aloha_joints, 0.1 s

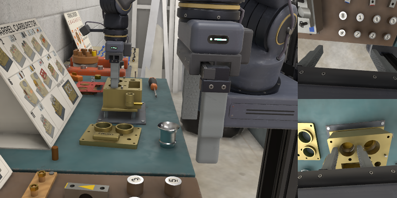R joints -36 48 -7 107 -19 38 47, 395 -1 888, 0 0 -100, -1 -100 0, 43. L joints 39 14 -23 93 -5 57 -59, 260 587 988, 0 0 -100, 0 -100 0, 110. Torso joints 542. Base. Camera 331 936 1128, -4 -95 -30, -100 3 5
[0.679, 0.245, -0.409, 1.617, -0.086, 0.993, -1.026, 1.00, -0.624, 0.830, -0.127, 1.859, -0.338, 0.667, 0.825, 0.39, 0.542, 0.000, 0.000, 0.000]

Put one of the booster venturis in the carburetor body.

[0.679, 0.244, -0.409, 1.618, -0.086, 0.993, -1.027, 1.00, -0.624, 0.785, -0.125, 1.871, -0.335, 0.700, 0.813, 0.47, 0.542, 0.000, 0.000, 0.000]
